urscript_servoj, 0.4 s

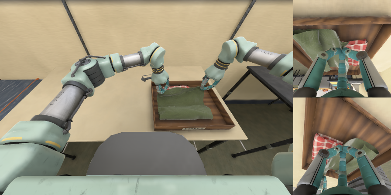R joints 99 53 -102 84 -110 99 -1, 543 -357 104, 1 11 -99, -100 0 -1, 0, tips 0 -8 148, 4 6 147, -6 6 149. L joints 87 5 -85 76 -118 95 73, 528 -101 92, 0 -26 -97, 87 48 -13, 0, tips 0 9 147, 7 -6 148, -2 -2 146. Torso joints 281. Base. Head 0 50. Camera 104 -2 532, 64 0 -77, 0 -100 0
servoj([1.7297, 0.9313, -1.7780, 1.4650, -1.9147, 1.7313, -0.0153]) # right
rq_move(255) # right
set_thumb([0.000, -0.008, 0.148]) # right
set_index([0.004, 0.006, 0.147]) # right
set_middle([-0.006, 0.006, 0.149]) # right
servoj([1.5122, 0.0805, -1.4839, 1.3351, -2.0668, 1.6536, 1.2681]) # left
rq_move(255) # left
set_thumb([0.000, 0.009, 0.147]) # left
set_index([0.007, -0.006, 0.148]) # left
set_middle([-0.002, -0.002, 0.146]) # left
set_torso([0.281])
set_base([0.000, 0.000, 0.0000])
set_head([-0.0015, 0.8715])

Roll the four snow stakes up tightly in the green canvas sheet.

servoj([1.8578, 1.0820, -1.7785, 1.7198, -1.9383, 1.8513, 0.0428]) # right
rq_move(244) # right
set_thumb([0.000, 0.008, 0.140]) # right
set_index([-0.010, -0.006, 0.137]) # right
set_middle([0.012, -0.008, 0.136]) # right
servoj([1.5678, 0.1201, -1.4468, 1.5777, -2.0726, 1.7172, 1.4526]) # left
rq_move(253) # left
set_thumb([0.000, -0.005, 0.140]) # left
set_index([-0.008, 0.005, 0.138]) # left
set_middle([0.010, 0.006, 0.137]) # left
set_base([0.000, 0.000, 0.0004])
